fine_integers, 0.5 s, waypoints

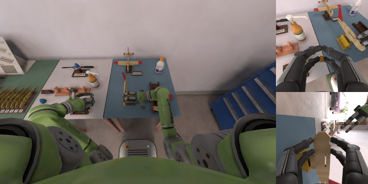R 409 78 112, -1 94 -33, 1 33 94, 43, tips 18 -30 147, 18 30 146, -18 30 146, -18 -29 146. L 392 290 191, 69 -26 -67, -35 -94 0, 0, tips 18 6 146, 18 -7 146, -18 -12 147, -18 11 147. Base. Camera 101 -1 715, 53 -1 -85, -2 -100 0
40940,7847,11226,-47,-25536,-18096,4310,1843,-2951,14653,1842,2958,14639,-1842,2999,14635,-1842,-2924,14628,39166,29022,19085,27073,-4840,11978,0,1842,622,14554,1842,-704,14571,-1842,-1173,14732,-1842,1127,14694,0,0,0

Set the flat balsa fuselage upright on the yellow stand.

40849,7971,10469,-177,-25655,-18000,2812,1843,-2044,14450,1842,1672,14306,-1842,1642,14292,-1842,-1629,14298,39155,29027,19086,27093,-4862,11965,27,1842,491,14501,1842,-400,14405,-1842,-397,14423,-1842,375,14392,-2,-3,0
